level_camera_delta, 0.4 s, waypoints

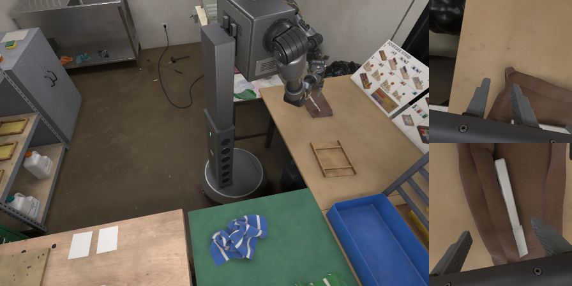R 579 971 1168, 8 100 -6, 99 -7 10, 91. L 653 956 1309, 38 92 5, 12 0 -99, 32. Base. Camera 1864, -3 77 63, 100 4 0

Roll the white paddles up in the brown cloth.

R498500502500497500500 L500500500500500501500 B500500500
